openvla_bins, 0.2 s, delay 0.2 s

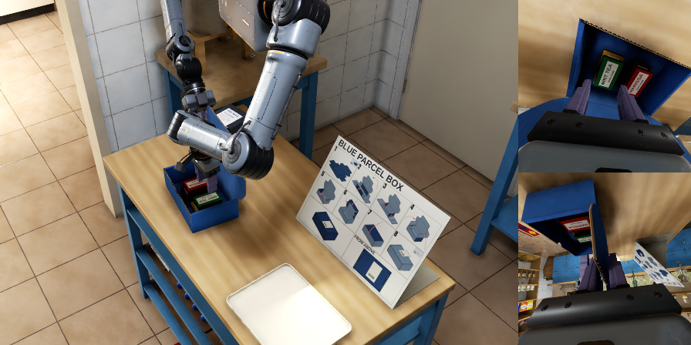R -164 -135 1831, 30 95 -3, 90 -27 35, 20. L -159 30 1738, 2 69 72, -59 -57 57, 49. Base. Camera 1282, 0 -76 -65

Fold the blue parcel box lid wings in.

128 128 128 128 128 128 1 138 127 106 152 101 95 0 128 128 128
